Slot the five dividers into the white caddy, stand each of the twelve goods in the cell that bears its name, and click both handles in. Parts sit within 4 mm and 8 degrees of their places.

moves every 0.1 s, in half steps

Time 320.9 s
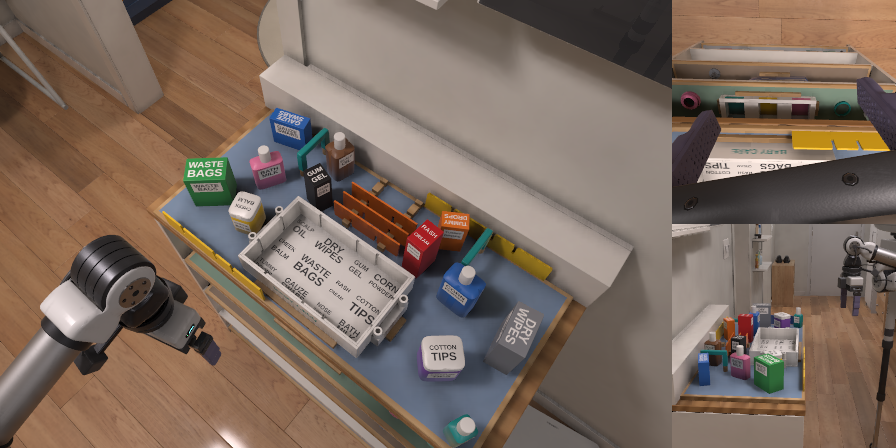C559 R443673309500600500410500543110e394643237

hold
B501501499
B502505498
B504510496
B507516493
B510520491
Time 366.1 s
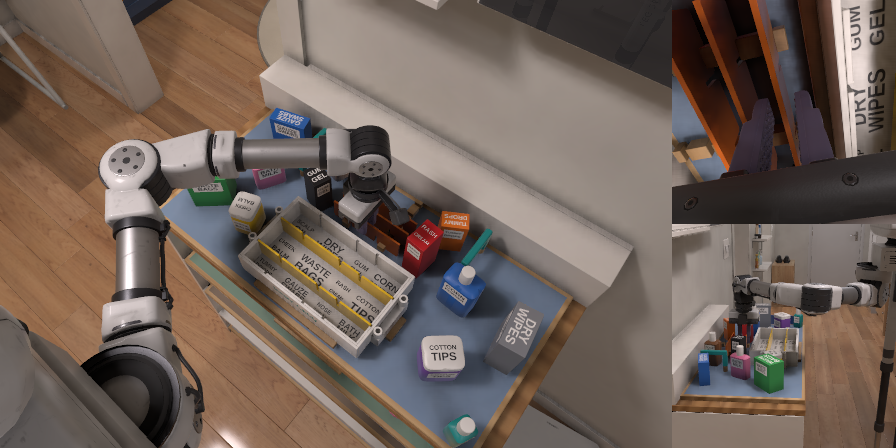C559 R514710378501600501436501423019e423651366

hold
R500502500
hold
hold
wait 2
R500480500
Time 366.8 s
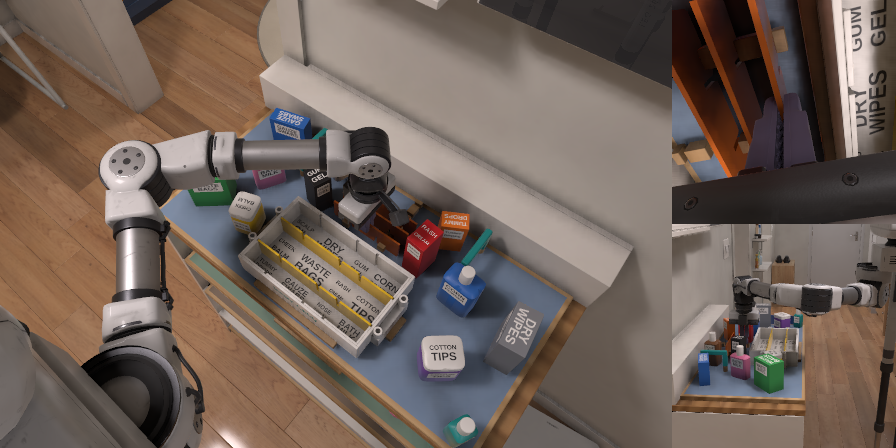C559 R514710378501600501436501423003e423651366

R500454500
R500416500500498500500
R499392498500496500500
R498374496500492500500
R497374493501488502500
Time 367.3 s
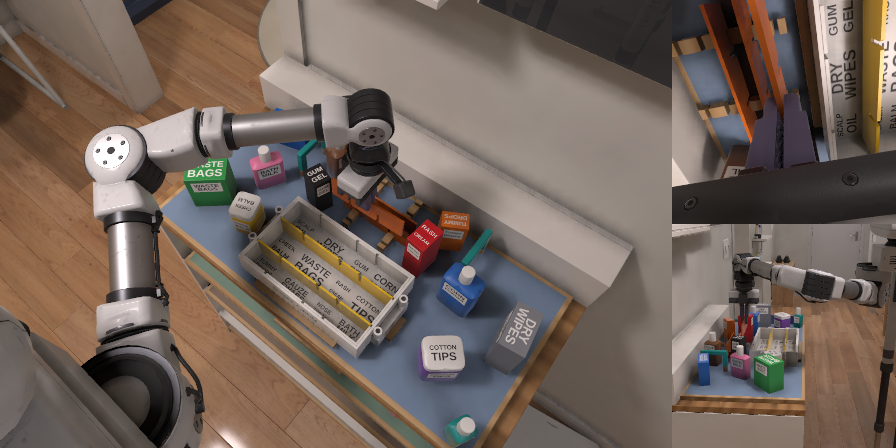C559 R514686377501600501439501421003e424640365

R496392484501478502500
R494420476500468500500
R492458460498448501500
R488488446498430501500
R486506436500418500500
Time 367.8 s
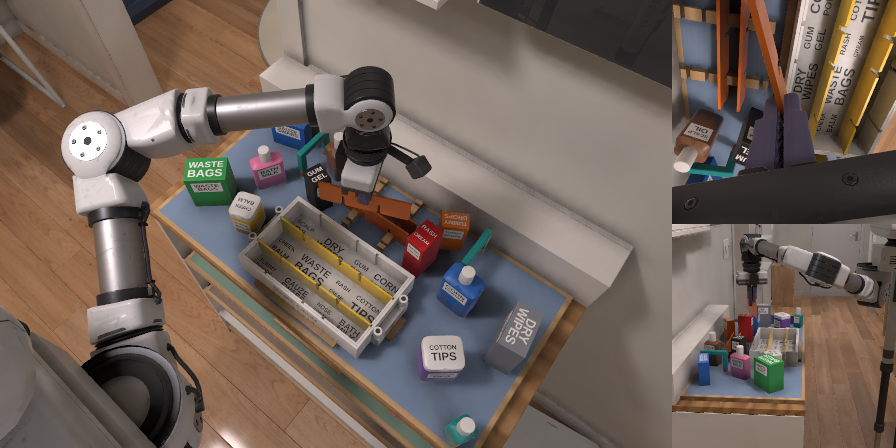C559 R512673369500600501470501405003e423628361

R485514435499414498500e474478485
R485522433499412498500e479502496
R485532435499412498500e484506498
R487552438500418500500e484520504
R487568443498424501500e490530508
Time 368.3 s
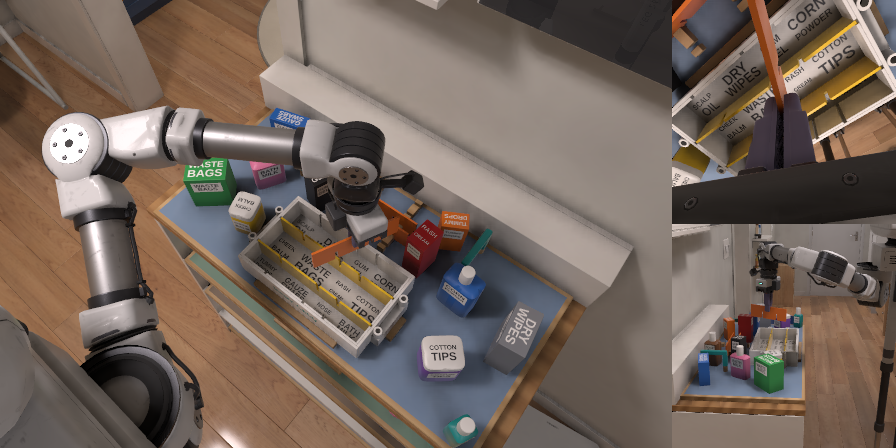C559 R508682352500600501547501412003e418627359

R490574450498434501500e495528509
R491568458500446500500
R493550468500460500500
R494534481499474498500
R496516491
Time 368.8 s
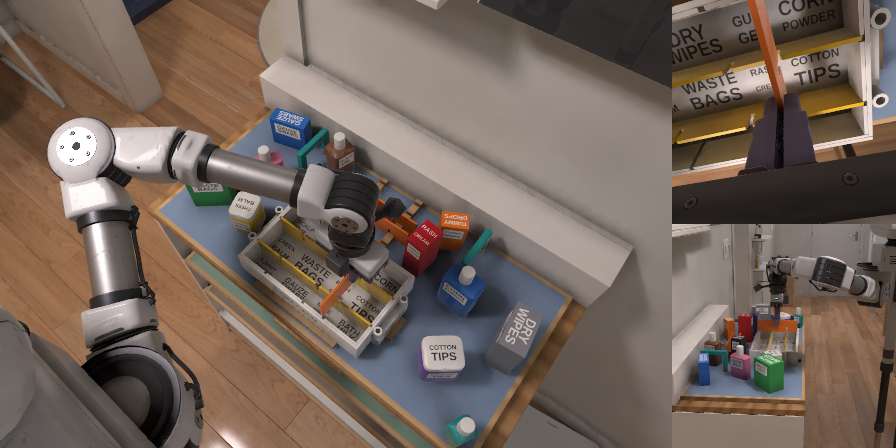C559 R506695344500600501576500435003e417631360

R498506496500496500500
hold
hold
hold
R501502502
R502504504
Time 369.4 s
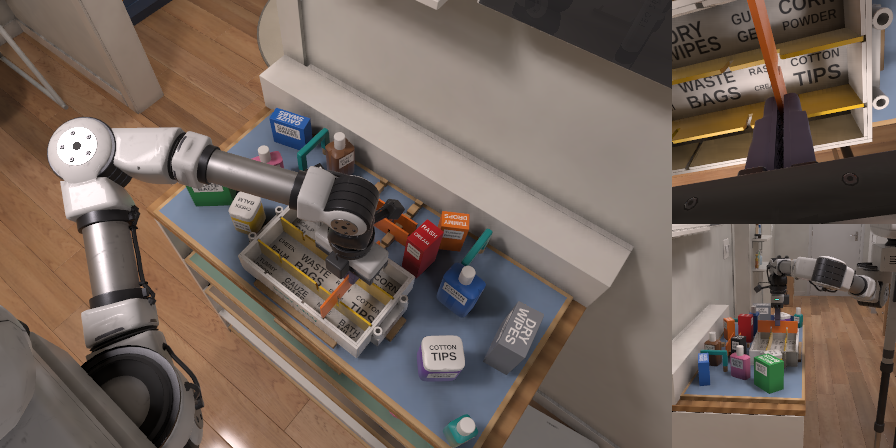C559 R506696344500600501577501436003e417631360

R502510504
R501512502
R500512500
R500508500
R500506500
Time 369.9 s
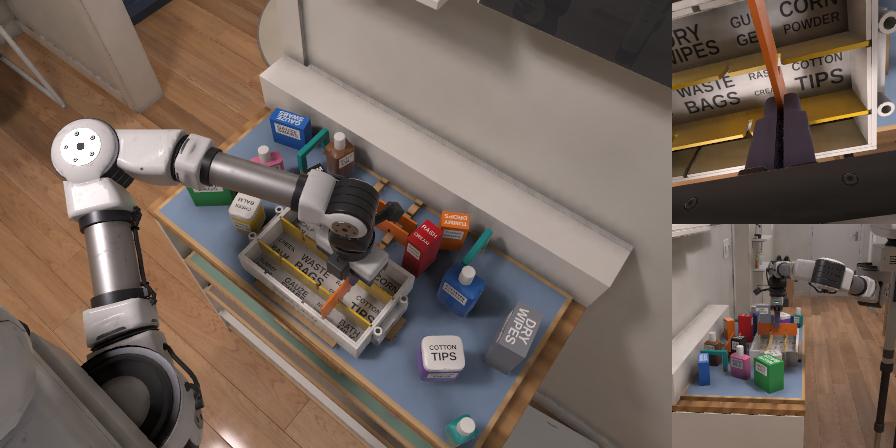C559 R506698344500600501577501436003e417632361

hold
hold
hold
R500510500
R500522500
R500534500
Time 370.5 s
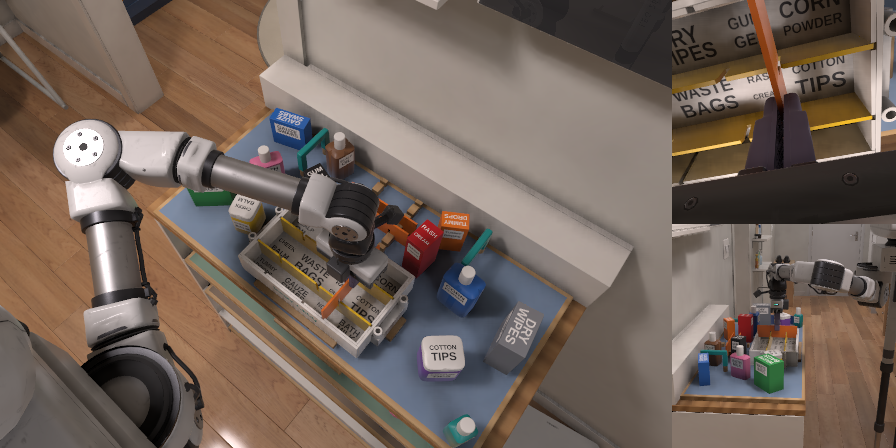C559 R506700344500600501577501436003e417633361

R500540500
R500540500
R500532500
R500520500
R500512500501500497512
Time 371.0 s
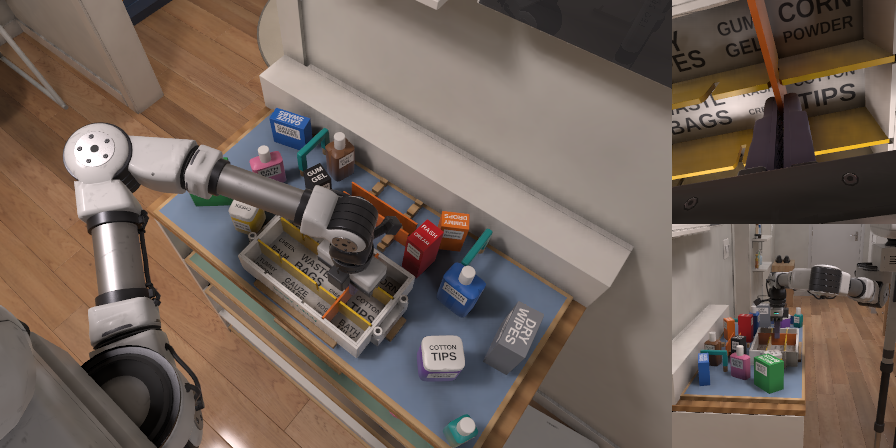C559 R506709344500600501577501436003e418636363

hold
R500502500500500500500
hold
hold
hold
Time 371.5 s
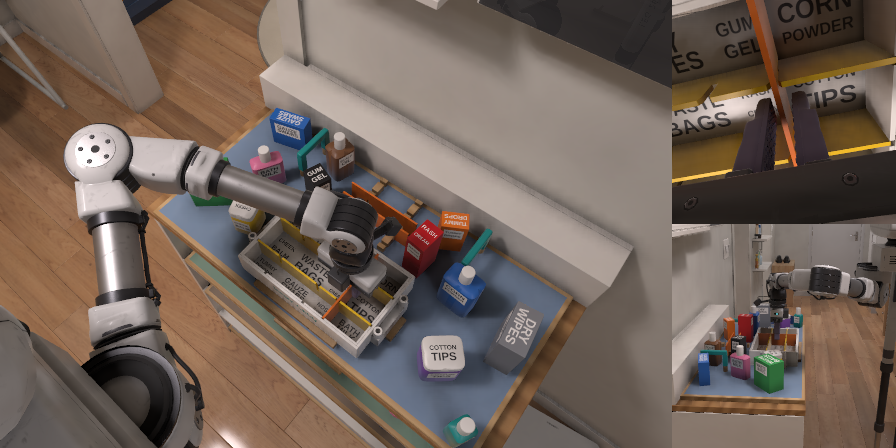C559 R506710344500600501577500436015e418637363

R500478500500500500504
R501456502500502500500
R502432510500508500500
R506426519500518500500
R514444539500538500500
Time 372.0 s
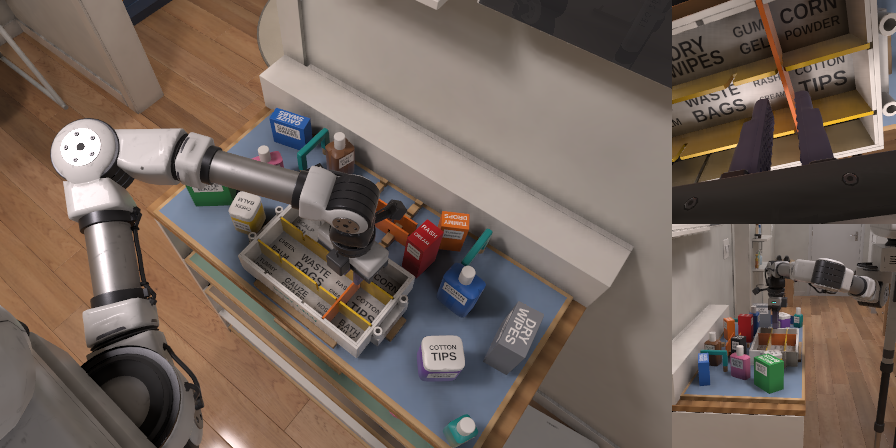C559 R507698346501600501573500432019e417632361

R523474560500560500500
R530500576500576500500
R532512586500586500500
R534516590501590502500
R534518590501590502500
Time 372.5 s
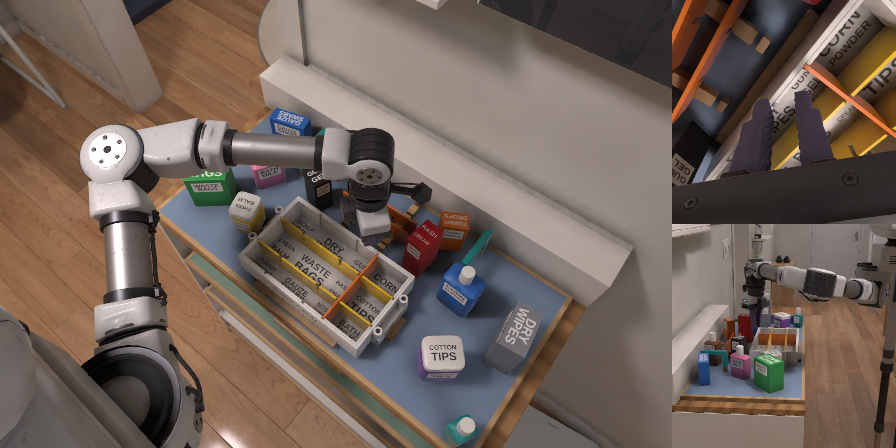C559 R515696366500600500510500401019e422639364

R533518588502590499500
R533518588502588499500
R530518581502580499500
R527516569502570499500
R519514551502552499500
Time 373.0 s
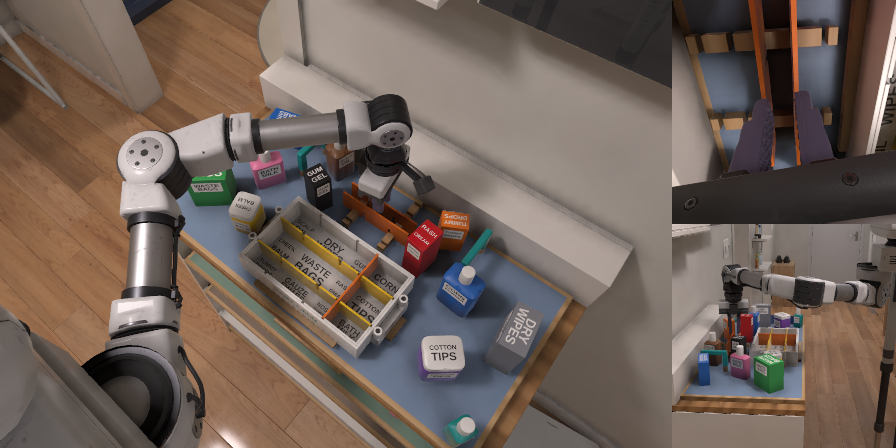C559 R522700386501600500445501416019e432646367

R512508534502536499500
R505504517502518499500
hold
hold
hold
R502514499
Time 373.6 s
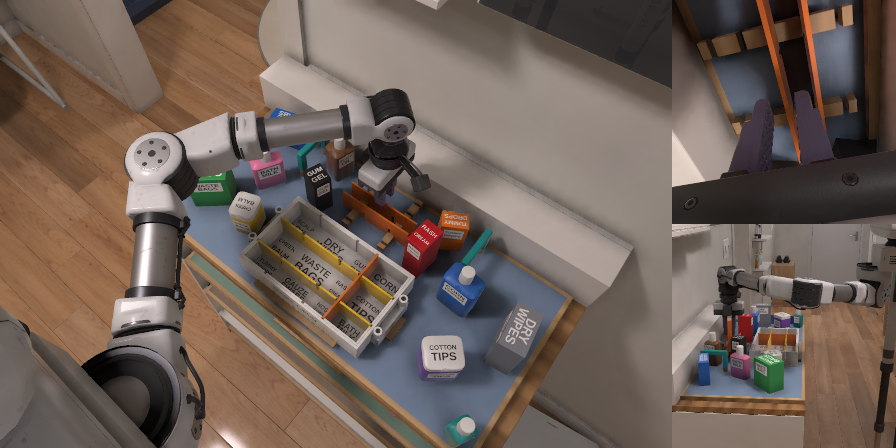C559 R523701389501600501436501423019e434648368

R502530499501500502500
R502540499
R500538500
R500526500
R500516500500500500481
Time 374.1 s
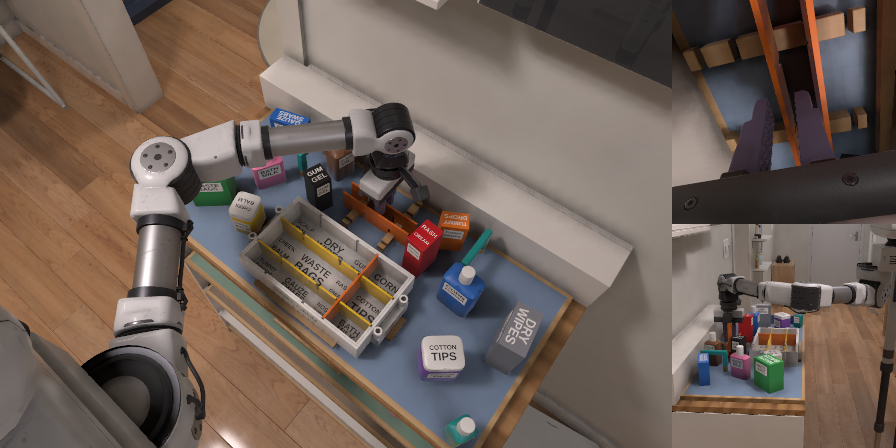C559 R523709389500600501436501423019e435651368

R500508500
R500506500
hold
hold
hold
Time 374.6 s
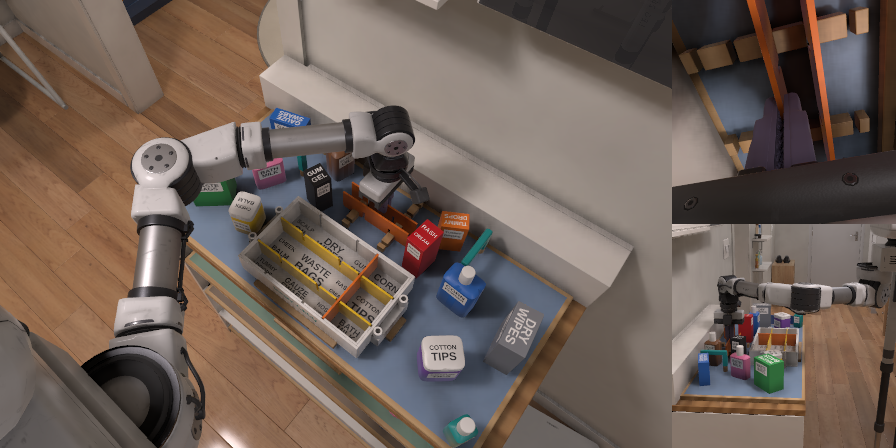C559 R523710389500600501436501423003e435652368

hold
hold
R500480500
R500456500
R498420501
R497400499500496500500e502458495
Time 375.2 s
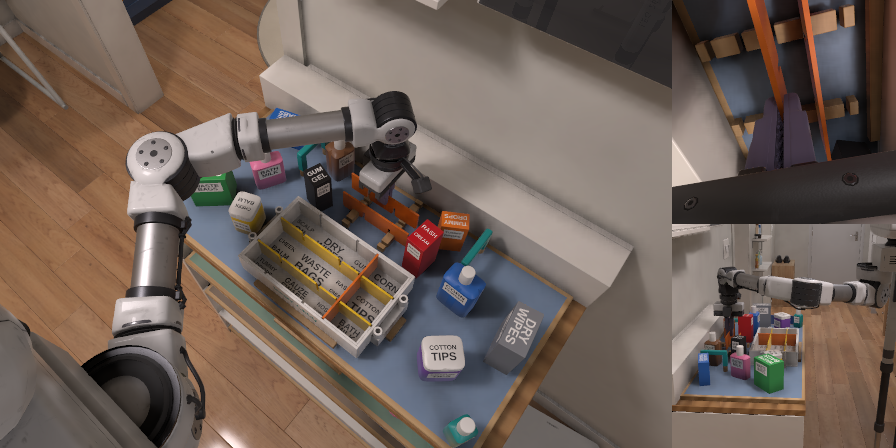C559 R523699389500600501436501423003e435648368

R494398492500486500500
R487418479498474501500
R473450461500454500500
R461478443500434500500
R452500431500420500500
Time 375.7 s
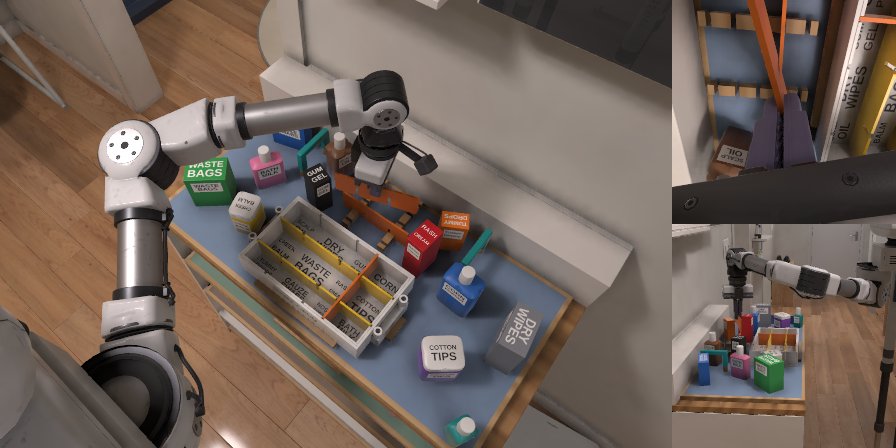C559 R517685380500600502469502405003e429638365

R450510428498414501500
R450514428498412501500
R449514426498412501500
R449516426499414498500
R450518428499414498500
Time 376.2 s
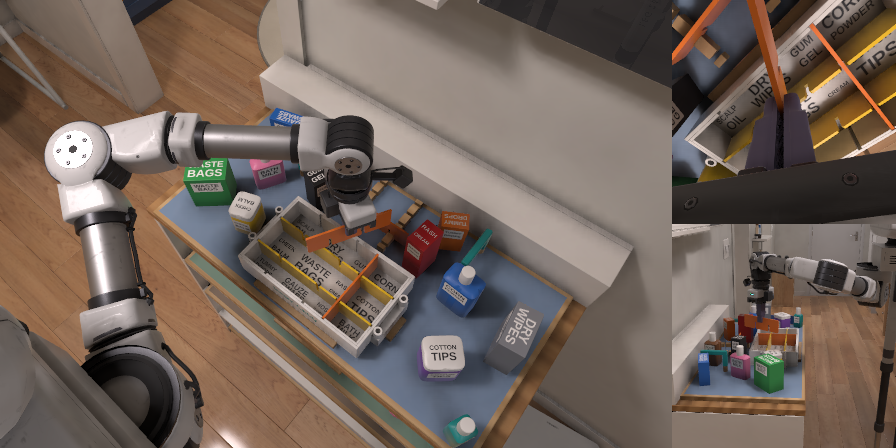C559 R506688364500600501535501406003e415633360

R455522434498422501500
R463524444498434501500
R475526461498454501500
R484524477500472500500
R492516490500486500500
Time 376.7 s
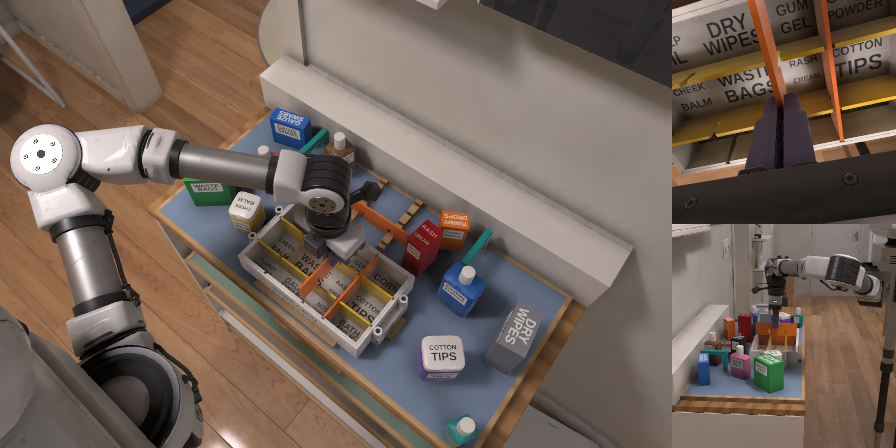C559 R497694352500600501575501434003e407629356

hold
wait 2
R502502499
R501504502
R501510502
R500512500
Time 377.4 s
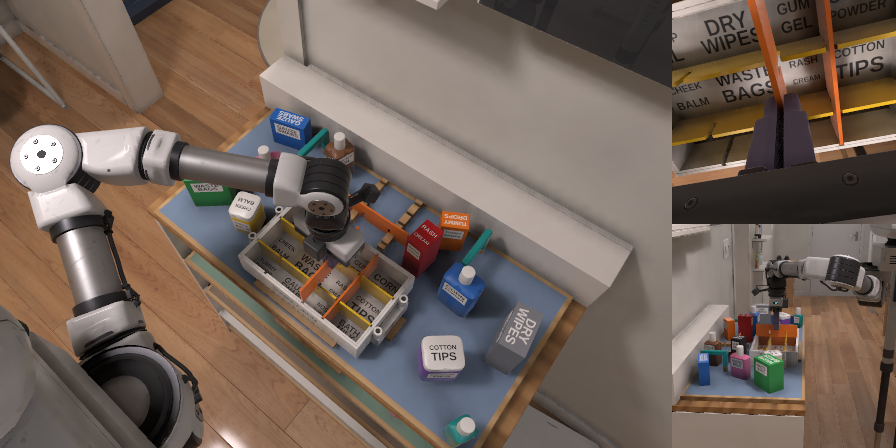C559 R497696351500600501577501436003e407629356

R500512500
R500508500
R500506500
hold
hold
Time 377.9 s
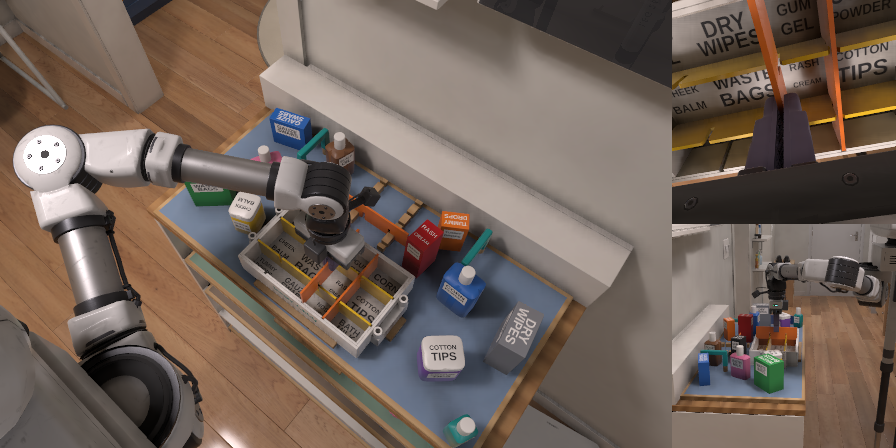C559 R497698351500600501577501436003e407630356

hold
R500510500
R500522500
R500534500
R500540500
R500538500
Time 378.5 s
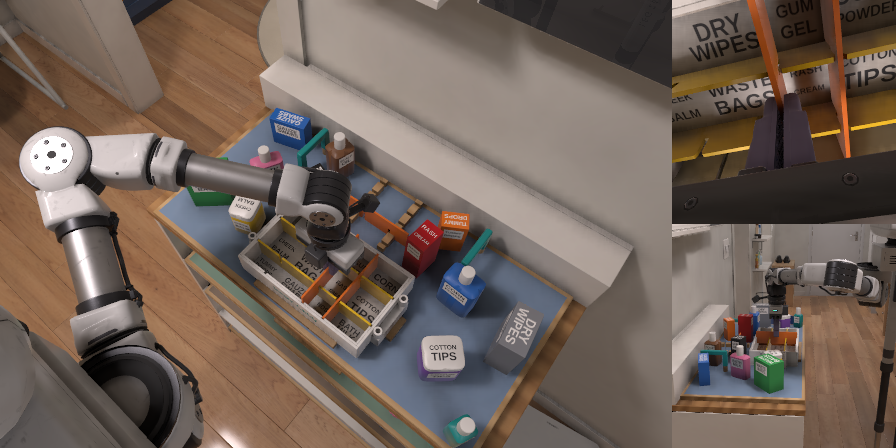C559 R497704351500600501577501436003e408632358

R500532500
R500522500
R500514500500500500512
hold
hold
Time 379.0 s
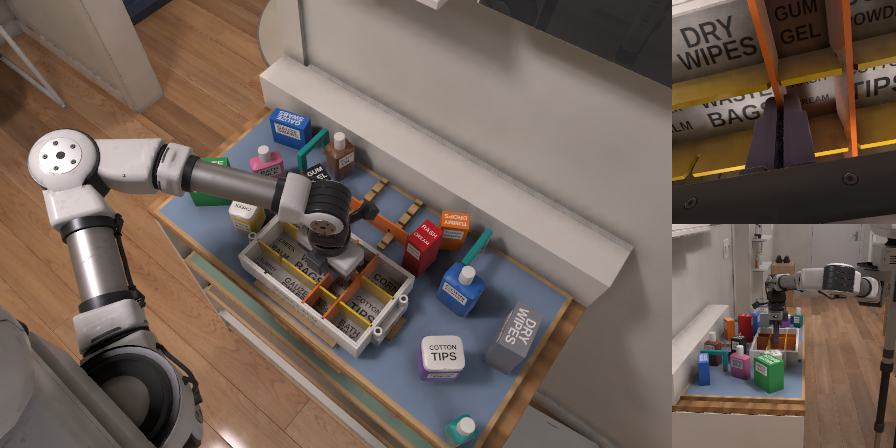C559 R497709352499600500577501436003e408635359

hold
hold
hold
hold
hold
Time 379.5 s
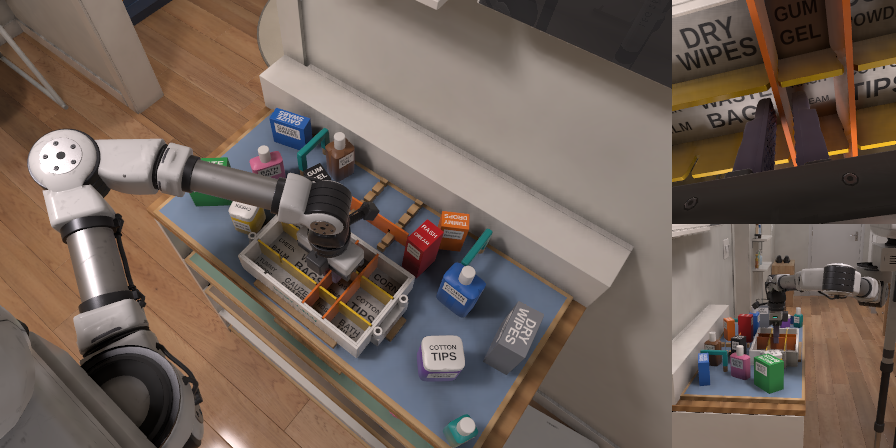C559 R497709352500600501577501436015e408635359

R500480500500500500504
R501456502500502500500
R504434509500510500500
R509430516500522500500
R519450531500542500500
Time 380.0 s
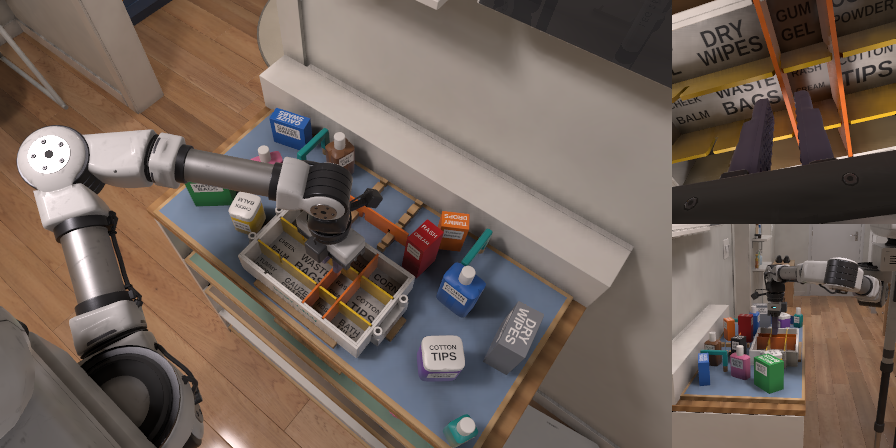C559 R498698353500600501572501431019e408630357

R531478543500562500500
R538502555500578500500
R541510561500584500500
R542514563500588500500
R541514561500588500500
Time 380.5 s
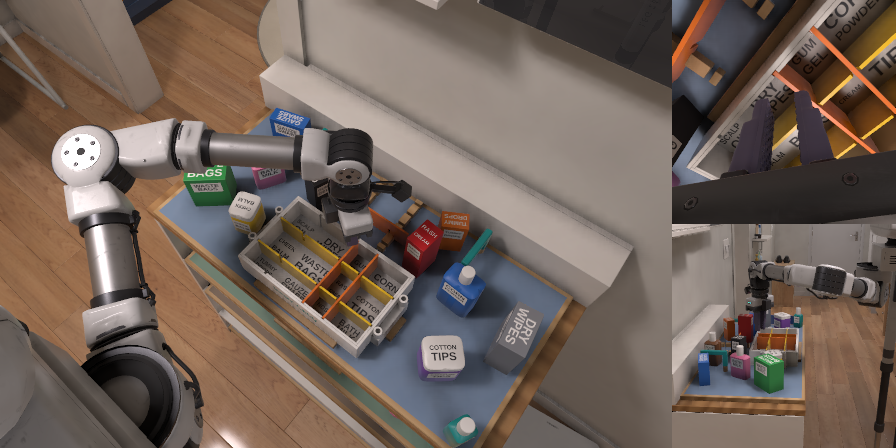C559 R507697366500600500517500401019e416637362

R541516561502588499500
R541514561502588499500
R537516556502580499500
R534514549500568500500
R524512536500550500500
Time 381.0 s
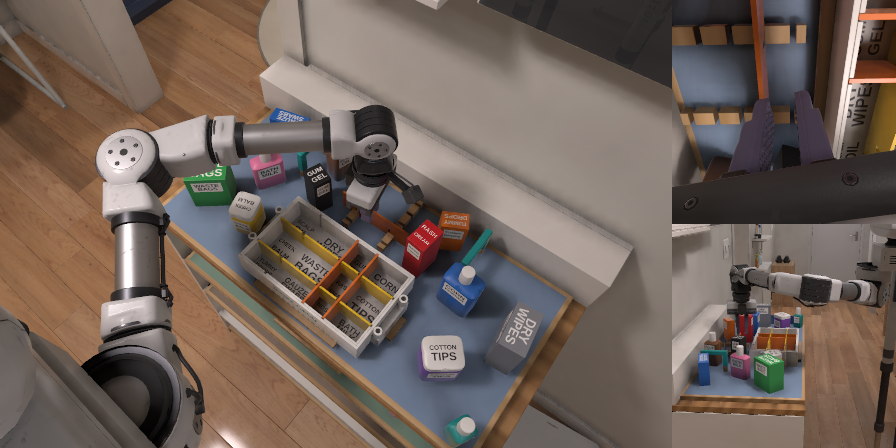C559 R516700380500600500449500414019e427644366

R516506523502534499500
R506504510502518499500
hold
hold
R500500500
hold
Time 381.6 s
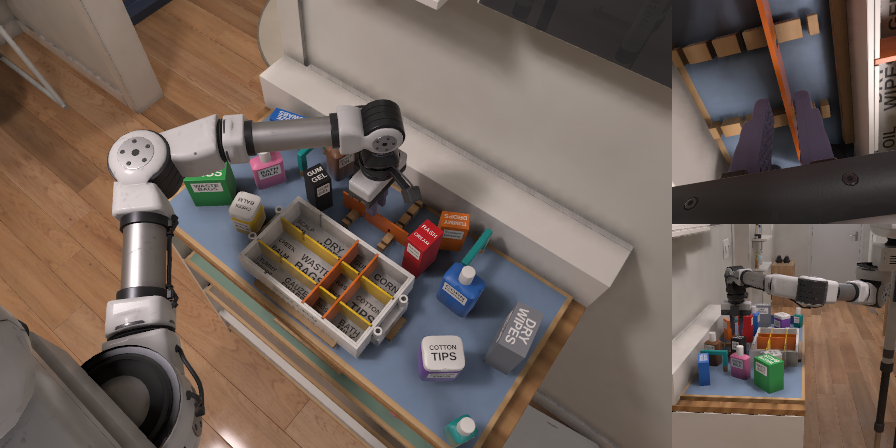C559 R519701383500600501436501423019e429646367

R500508500
R500522500
R500534500
R500540500
R500534500
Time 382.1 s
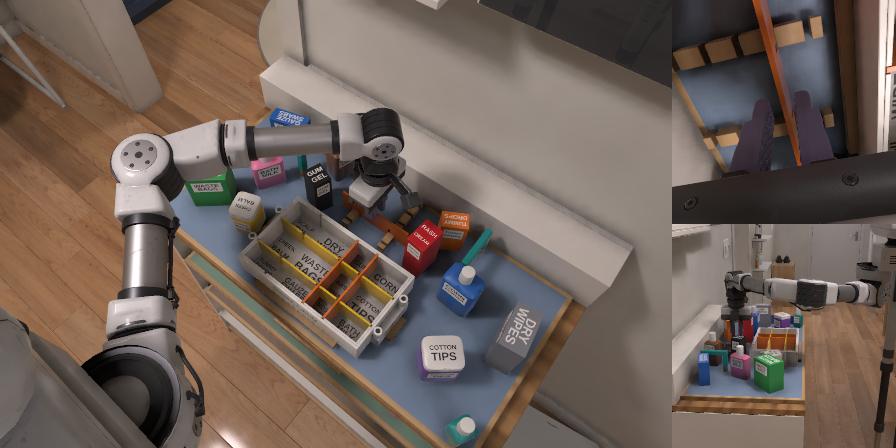C559 R519707383500600501436501423019e429648367

R500522500
R500510500500500500481
R500504500
hold
R500502500
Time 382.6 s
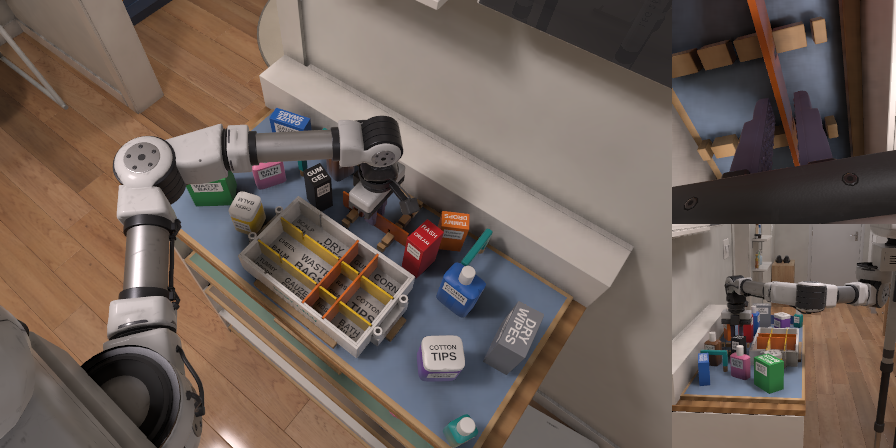C559 R519710383500600501436501423010e429650367

hold
hold
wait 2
R501476502
R501448502e504482498
R498406501500502500500
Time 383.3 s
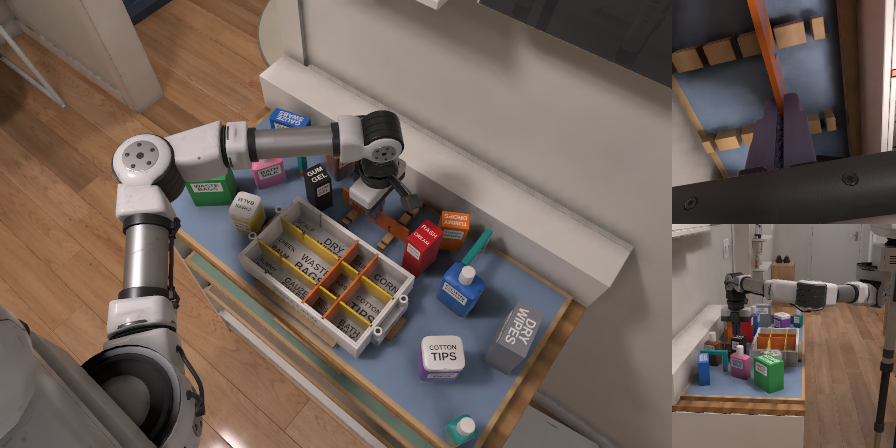C559 R519708384500600501436501423003e429648367

R495382498500504500500
R488366497500512500500
R479374491500524500500
R466408486500540500500
R452446479501556502500
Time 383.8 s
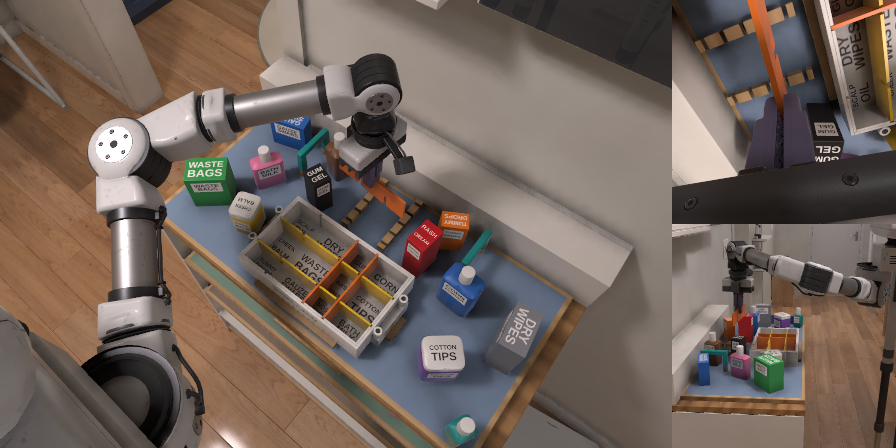C559 R515677382501600501424501435003e426635364

R436486471499574503500e440502486
R422508465498588501500e421498477
R416520461498594501500
R416524461498594501500e413510469
R419538462499592503500e417518468
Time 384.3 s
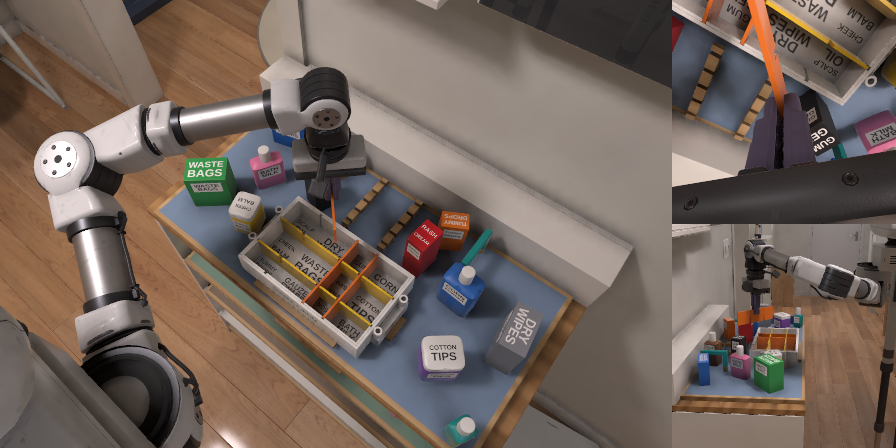C559 R498677374501600501400501494003e408637359

R422550465499588503500e420534469
R433564470500578500500e430552473
R446570475500564500500e445556478
R462560481500546500500e463548483
R477542486498530501500
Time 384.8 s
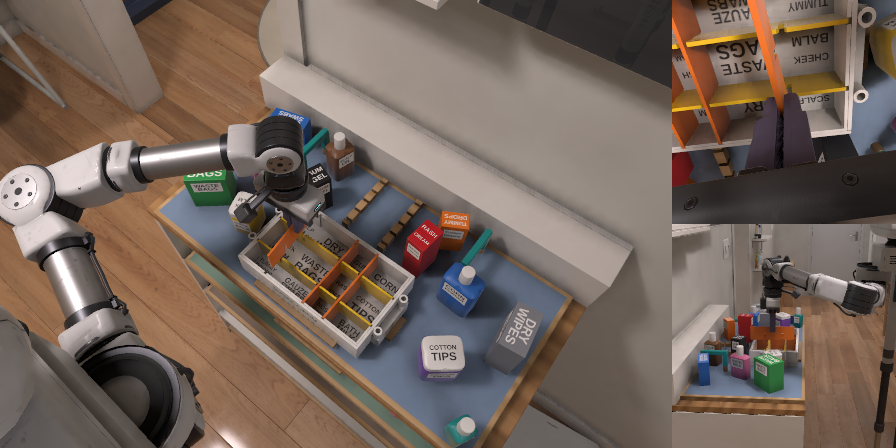C559 R481691367500600501418500557003e391647352

R489520494
R497508497500504500500
R500500500
hold
hold
R498502501
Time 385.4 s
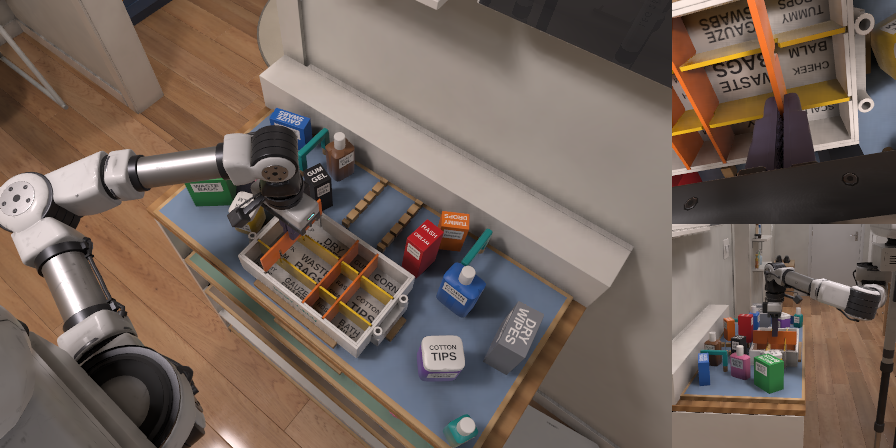C559 R479695366500600501423500564003e390650352

R498504501
R498510501
R501512502
R500512500
R500508500
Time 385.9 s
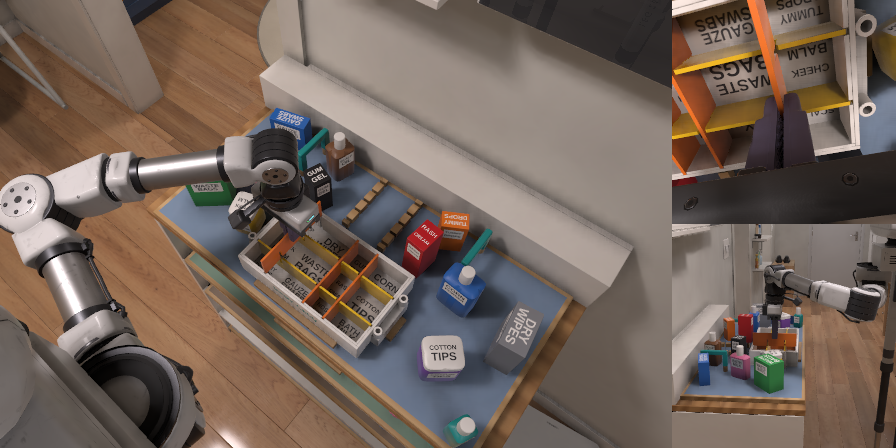C559 R479698366500600501423500564003e390651352

hold
R500502500
hold
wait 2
R500510500
R501522502
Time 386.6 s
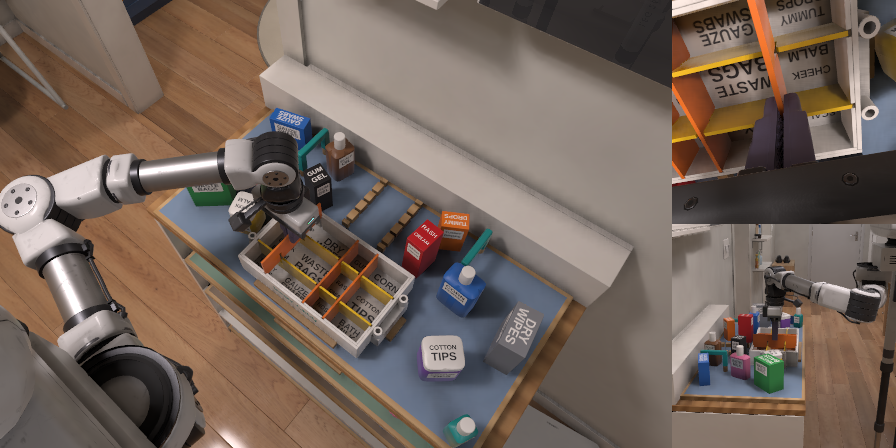C559 R479699366500600501423500564003e390651351

R500536500
R500540500
R500538500
R500532500
R500522500
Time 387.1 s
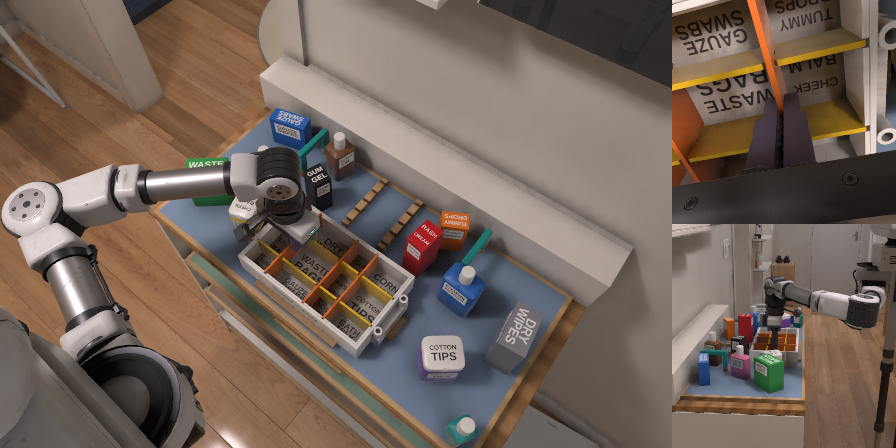C559 R479708366500600501423500564003e389656352

R500512500501500502512
R500506500
hold
hold
hold
hold
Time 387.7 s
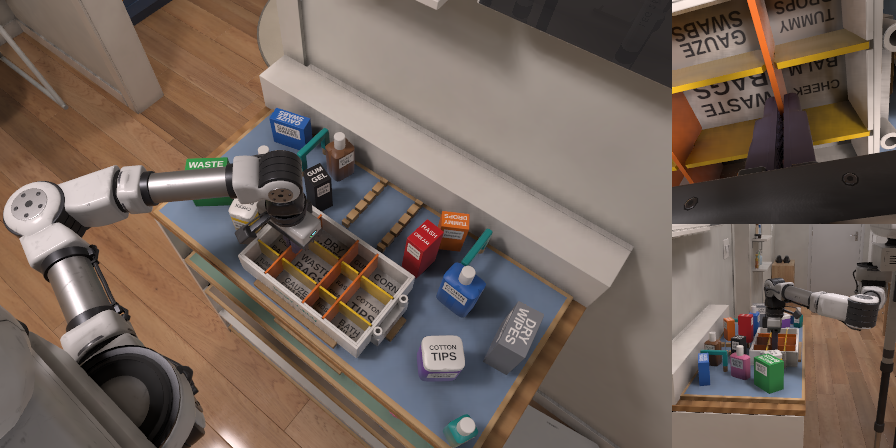C559 R479709366499600501423499564003e390656352

hold
hold
hold
hold
R500480500500500500540
R498458501500500500540
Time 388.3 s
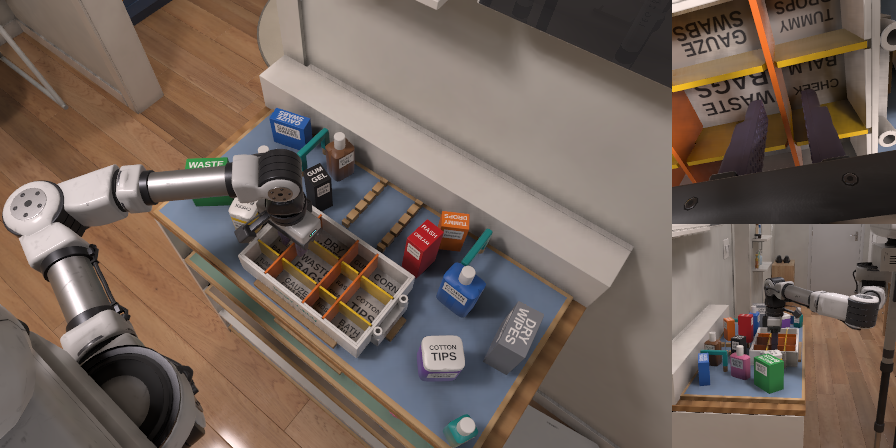C559 R479708366499600501423499564029e389656352

R495428504500498500537
R489412509500496500500
R473418522500490500500
R455442536500482500500
R433480552497474499500
